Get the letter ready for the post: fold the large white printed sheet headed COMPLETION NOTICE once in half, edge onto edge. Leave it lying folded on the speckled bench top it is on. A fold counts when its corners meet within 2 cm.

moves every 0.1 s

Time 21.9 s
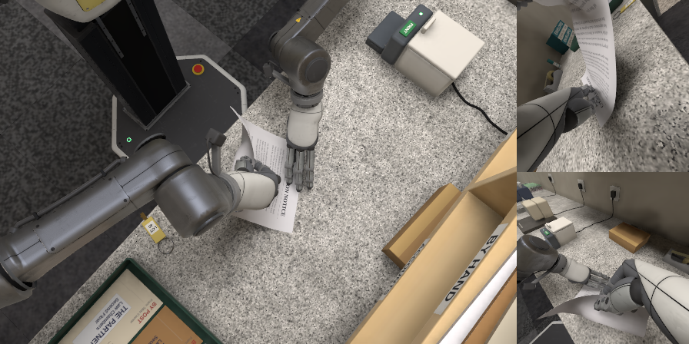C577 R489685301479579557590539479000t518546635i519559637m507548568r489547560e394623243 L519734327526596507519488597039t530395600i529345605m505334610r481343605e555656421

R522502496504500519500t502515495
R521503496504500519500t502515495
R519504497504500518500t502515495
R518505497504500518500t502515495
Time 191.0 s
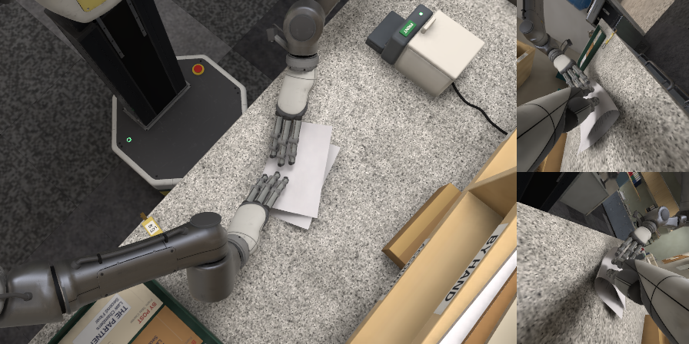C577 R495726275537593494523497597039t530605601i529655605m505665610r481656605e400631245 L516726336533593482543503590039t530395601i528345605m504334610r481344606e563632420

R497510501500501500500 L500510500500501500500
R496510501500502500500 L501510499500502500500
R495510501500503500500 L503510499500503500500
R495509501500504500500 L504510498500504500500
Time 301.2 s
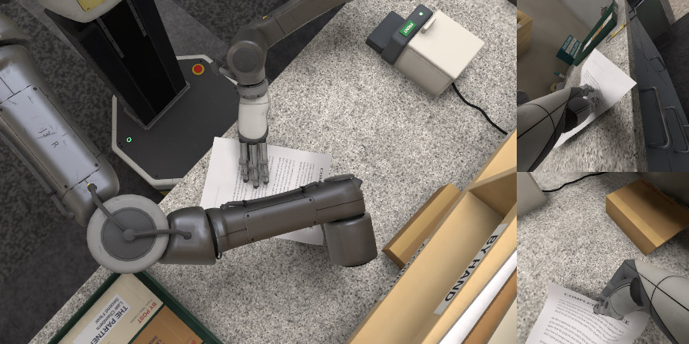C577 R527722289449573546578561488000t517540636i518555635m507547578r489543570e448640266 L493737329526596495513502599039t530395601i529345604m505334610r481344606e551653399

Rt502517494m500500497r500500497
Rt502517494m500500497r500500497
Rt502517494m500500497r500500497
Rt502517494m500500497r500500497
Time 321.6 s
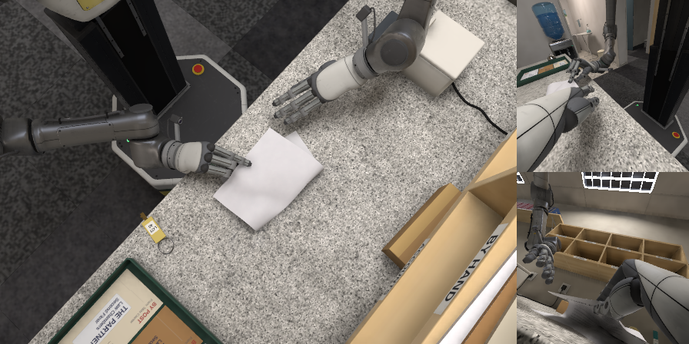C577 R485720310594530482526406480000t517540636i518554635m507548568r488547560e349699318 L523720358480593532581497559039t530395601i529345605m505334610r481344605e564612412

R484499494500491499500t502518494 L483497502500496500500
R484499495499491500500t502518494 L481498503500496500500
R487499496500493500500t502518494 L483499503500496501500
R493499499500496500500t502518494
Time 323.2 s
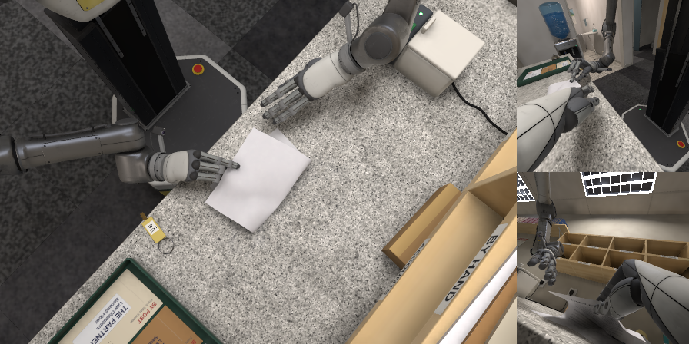C577 R479720308595530494528405484000t517540636i518554635m507548568r488547560e345692305 L516720359477592531577497564039t530395601i529345605m505334610r481344605e565612414

Rt502518494 L505499499495497493500
Rt502518494 L509500498492494489500
Rt502518494 L511500497490492487500
Rt502518494 L510500497489492486500
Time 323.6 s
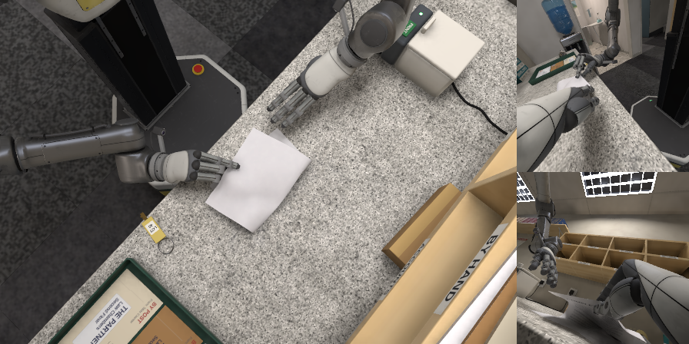C577 R479720308595530494528405484000t517540636i518554635m507548568r488547560e345692305 L519720357486596523572494569039t530395601i529345605m505334610r481344605e565609418

Rt502518494 L508501497489493486500
Rt502518494 L506503497489493486500
Rt502518494 L504504497489492486500
Rt502518494 L503505498490492486500
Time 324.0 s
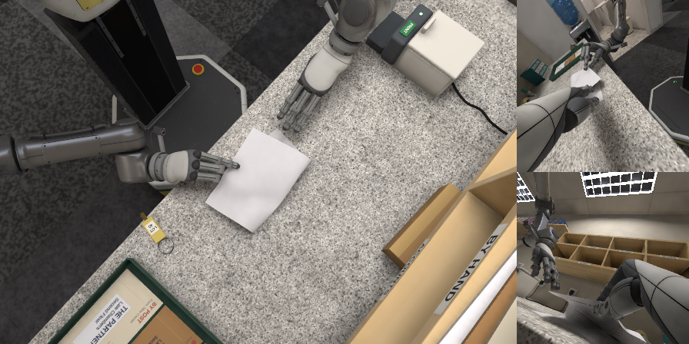C577 R479720308595530494528405484000t517540636i518554635m507548568r488547560e345692305 L524722355507600505561492579039t530395601i529345605m505334610r481344605e565606421

Rt502518494 L502505499490493486500
Rt502518494 L500506499490493487500
Rt502518494 L499507499491494489500e499512492
Rt502518494 L497511498493496491500e501520496
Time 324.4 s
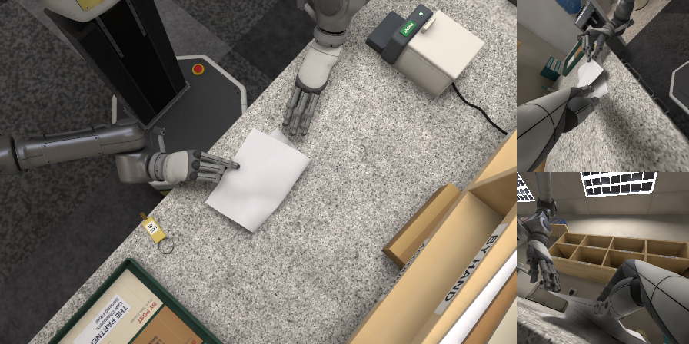C577 R479720308595530494528405484000t517540636i518554635m507548568r488547560e345692305 L525725354525597493550493586039t530395601i529345605m505334610r481344605e565607416

Rt502518494 L493516494e499527495
Rt502518494 L491519491e499528496
Rt502518494 L492518491e498528498
Rt502518494 L493515494e499524503
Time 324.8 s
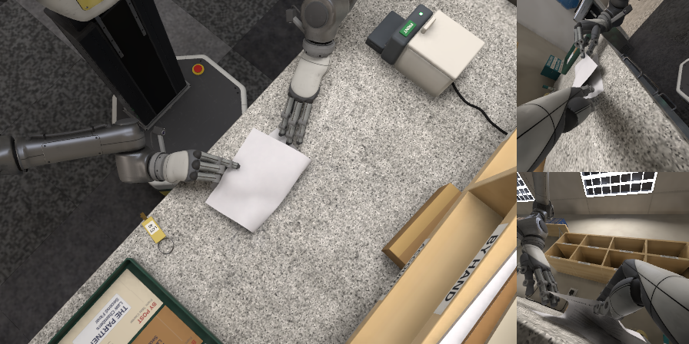C577 R479720308595530494528406484000t517540636i518554635m507548568r488547560e345692305 L522732350529595491549493587039t530395601i529345605m505334610r481344605e564618415

Rt502518494 L495511496e499520506
Rt502518494 L497509498e499516506
Rt502518494 L498505500
R501499501t502518494
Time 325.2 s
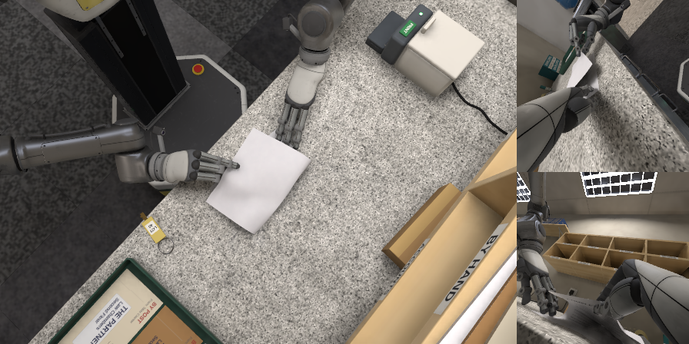C577 R479720308595530494528405484000t517540636i518554635m507548568r488547560e345692305 L521736349529595490549494587040t530395601i528344603m504334609r481344605e564624417

R503498503500504500500t502518494 L500501501500499499500
R506497505500508500500t502518494 Lt500501501i502502502
R507496507500510500500t502518494 Lm501501501
R508496506500510500500t502518494 Li502503503
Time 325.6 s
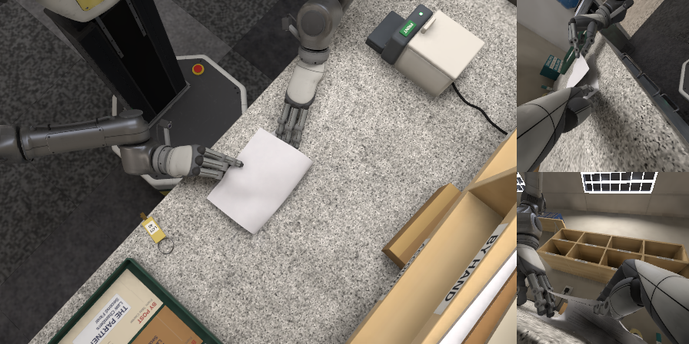C577 R481719309594529486527405481000t517540636i518554635m507548568r488547560e346696314 L521736349529595490548494587040t530395601i528344603m505334610r481344605e564625417

R507498507500510500500t502518494
R507498507500509500500t502518494
R508497507500509499500t502518494 Li502503504
R508498506500508500500t502518494 Lm500500501
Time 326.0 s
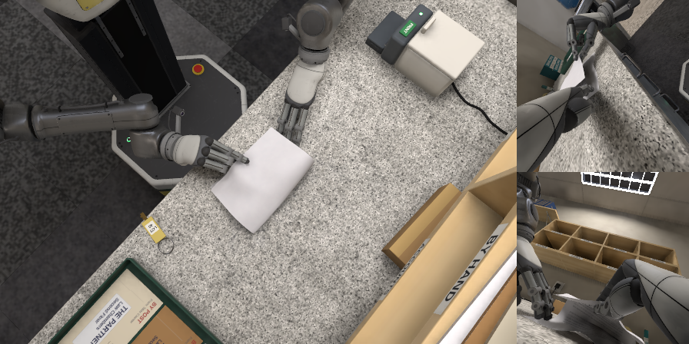C577 R484718311592529473524405478000t517540636i518554635m507548568r488547560e349701328 L521736349529595490548495587040t530396601i529344603m505334610r481344605e564625417

R507498506500508500500t502518494
R506498506500507500500t502518494 Lt500500499i502504504
R503499504500505500500t502518494 Lm500499498
Rt502518494
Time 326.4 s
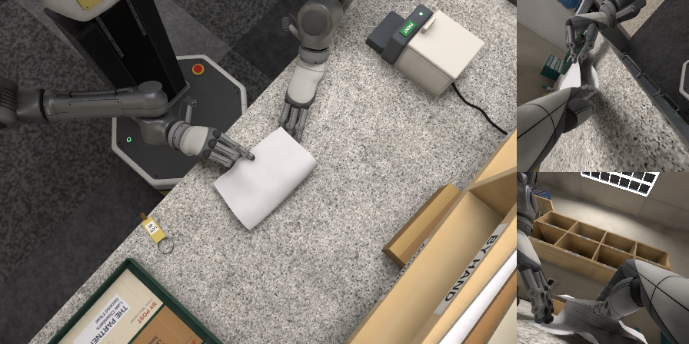C577 R487718313589529464522405476000t517540636i518554635m507548568r488547560e352703337 L521736349529595490548495587040t530396600i529344603m505334610r481344605e564625418

Rt502518494 Lt500500501i501504505m499500499
Rt502518494 Lt500499500m500501501
Rt502518494
Rt502518494
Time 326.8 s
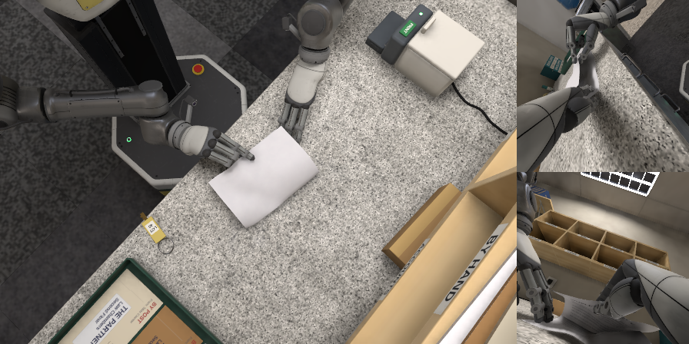C577 R487718313588530464522405475000t517540636i518554635m507548568r488547560e352703338 L521736349529595489548495587039t531395601i529345604m505334610r481344605e564625418

Rt502518494 Li501504505
R502499502500502500500t502518494 Lt500501500i501505505
R504498504500505500500t502518494e509504513 Lt500501501i502503503
R506497506500507500500t502518494
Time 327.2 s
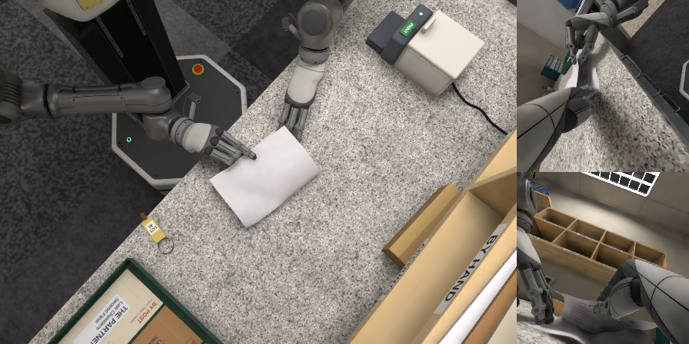C577 R488718314587530460520406474000t517540636i518554635m507548568r488547560e354704340 L521736349529595489548495587040t530396601i529345604m505334610r481344605e564625418

R506497506500508500500t502518494 Li501504504
R506497505500508500500t502518494 Li501505505
R506497505500507500500t502518494
R506497504500507500500t502518494
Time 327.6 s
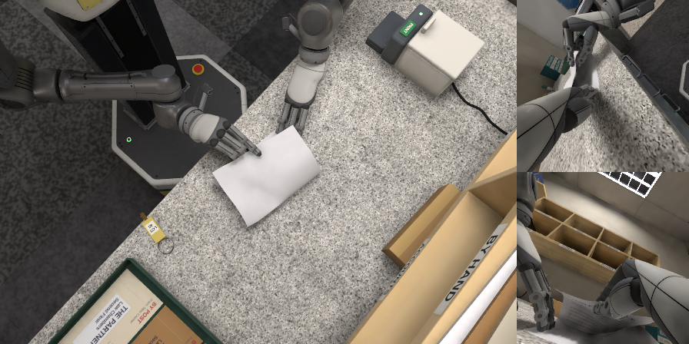C577 R491717315582530451518406472000t517540636i518554635m507548568r488547560e358706350 L521736349529595489548495587040t530396601i529345604m505334610r481344605e564625418

R506497504500507500500t502518494
R506497504500507500500t502518494
R506497503500506500500t502518494
R504497502500504500500t502518494
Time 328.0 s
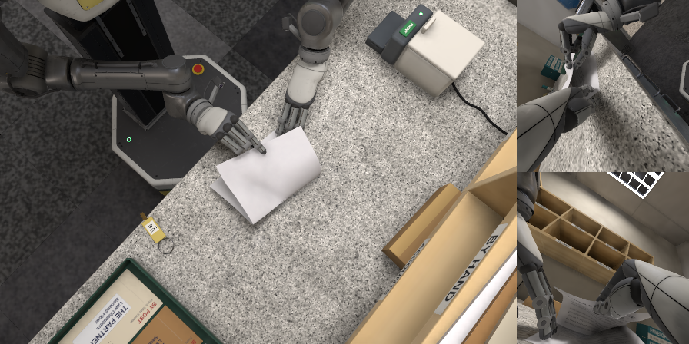C577 R494716317577530443515406471000t517540636i518554635m507548568r488547560e364706358 L521736349529595489548495587040t530396601i529345604m505334610r481344605e564625418

Rt502518494
Rt502518494
Rt502518494 Li501505506
Rt502518494
Rt502518494
Rt502518494
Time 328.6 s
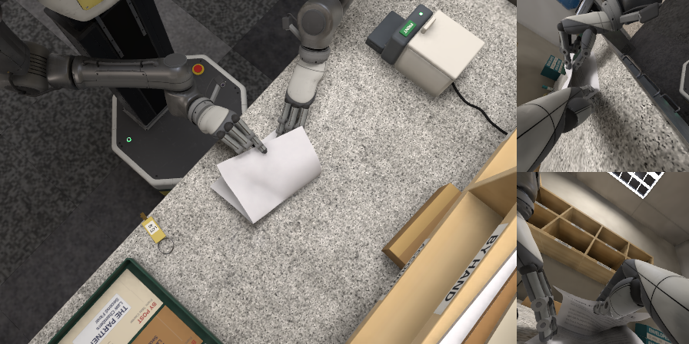C577 R494715317576530443515406471000t517540636i518554635m507548568r488547560e365706359 L521736349529595489548495587040t530396601i529345605m505334610r481344605e564625418

R499500499t502518494
Rt502518494
Rt502518494 L500501500502500499500
Rt502518494
Rt502518494
R497500499500499500500t502518494
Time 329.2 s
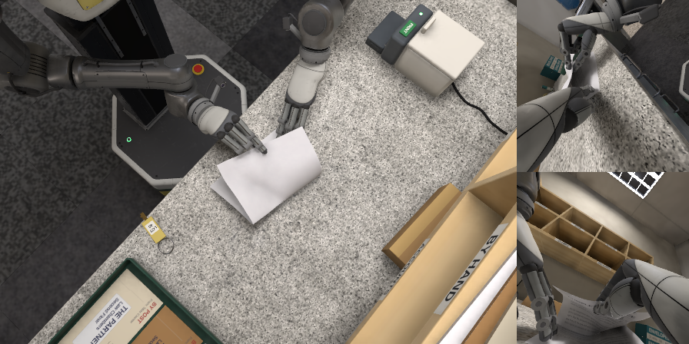C577 R494716316576530443515406471000t517540636i518554635m507548568r488547560e365706358 L521736349529595489549495587040t530396601i529345605m505334610r481344605e564625418

R493501498500496500500t502518494
R490502496500493500500t502518494
R490503495500491499500t502518494 L499501501i501505505
R491504495500491499500t502518494
